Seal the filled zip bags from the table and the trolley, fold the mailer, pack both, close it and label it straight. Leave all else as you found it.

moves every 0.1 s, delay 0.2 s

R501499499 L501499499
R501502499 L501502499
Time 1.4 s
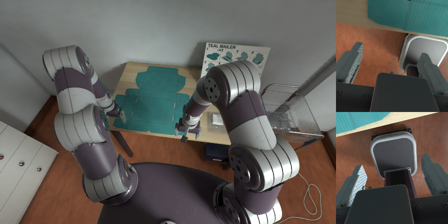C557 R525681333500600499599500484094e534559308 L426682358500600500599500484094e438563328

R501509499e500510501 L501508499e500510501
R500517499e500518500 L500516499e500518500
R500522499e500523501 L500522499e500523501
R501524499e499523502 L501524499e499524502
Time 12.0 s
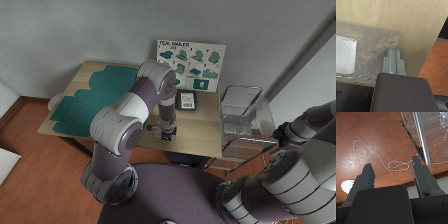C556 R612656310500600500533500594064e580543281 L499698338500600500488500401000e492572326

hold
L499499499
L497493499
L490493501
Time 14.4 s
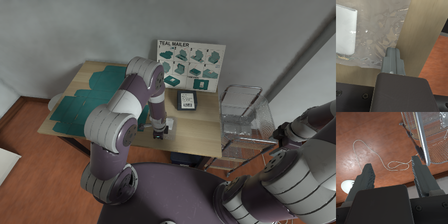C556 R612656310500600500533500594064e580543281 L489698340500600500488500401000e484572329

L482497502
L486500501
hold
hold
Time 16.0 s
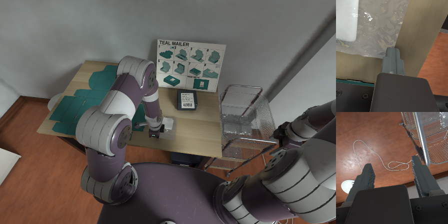C557 R612655309500600500533500594064e580542280 L484692340500600500488500401000e478567325

R500500502 L484482501500485500500
R503504520500497500500 L481490503500482500500
R507507539500494500500 L481492503500481500500
R509509547500492500500 L481492503499481500500
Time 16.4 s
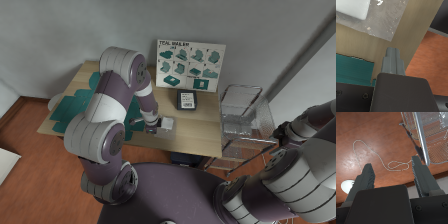C556 R613656313500600500531500595064e581544284 L478682341500600500506500400000e473559321

R509510547501492500500 L481491502499481501500
R509510547501492499500 L480491501500481501500
R508510546501493499500 L480491501500482500500
R506515539501496500500 L481491502500482500500
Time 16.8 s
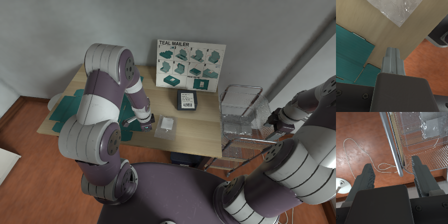C556 R617661333500600499520501598064e586553296 L470679342500600500535500406000e466556319

R505520531 L481491502500481501500
R505522528 L481492502500481501500
R504522526 L481492501500482500500
R503525520 L481491501500482500500
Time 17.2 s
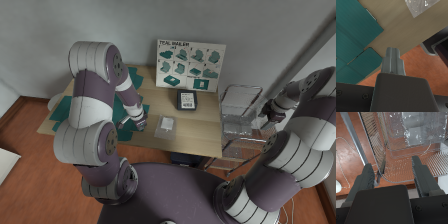C556 R619669348499600499517501599064e589564307 L462675343500600500560500420000e461553317

R502529513 L480491502500481501500
R502531510 L481491502500481501500
R502531510 L481491502500482500500
R501530507 L481491502500482500500
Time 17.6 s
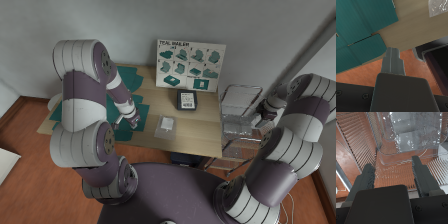C556 R621681355499600499517501599064e592576314 L454671344500600500580500440000e456551315

R500531503 L481491502500481501500
R500531501 L481491502500481501500
R500529501 L482492501499483500500
R500517500 L488495501499489500500
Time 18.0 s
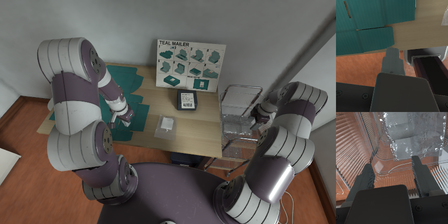C557 R621695357499600499517501599064e594587318 L445668345500600500593500464000e451549312

R499505500
hold
hold
R495516501500500500492 L500500499
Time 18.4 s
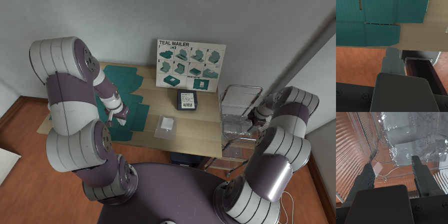C557 R621700358500600500517500599064e595590319 L442667345500600499597500474000e450549312

R489533502
R487540503
R488539504
R492535502
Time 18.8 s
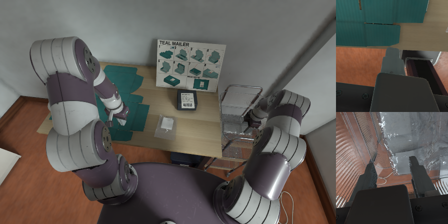C557 R617711359499600499517501599056e594600321 L443667345500600499596500474000e450549312

R497529500
R499519499
R500511499
R500507499
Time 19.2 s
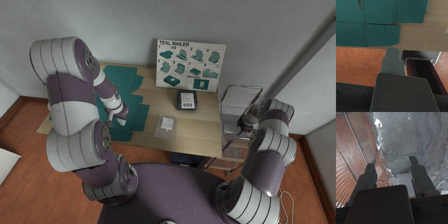C557 R615724359499600499517501599056e593611323 L443667345500600499596500474000e450549312

R500506499
R500504499
R499504499500500500500
hold
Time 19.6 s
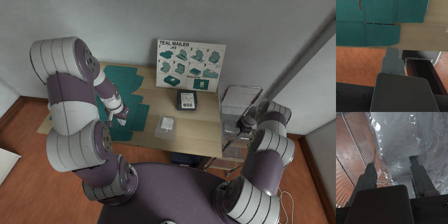C556 R616726360500600500517500599056e594613323 L443667345500600499596500474000e450549313

R499503498
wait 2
R499505497
R499507497
R499507497
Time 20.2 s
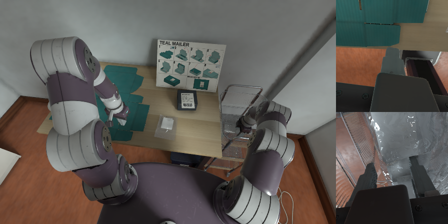C556 R616726360500600501517499599056e594613323 L443667345500600499596500474000e450549313

R499507497
hold
hold
hold
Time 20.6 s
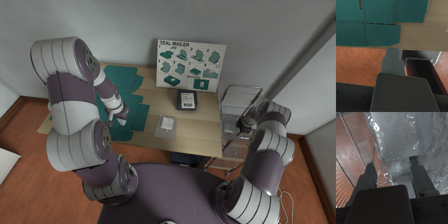C556 R616726361500600502517498599056e594614323 L443667346500600499596500474000e451549313

hold
hold
R499507496498500501493
hold
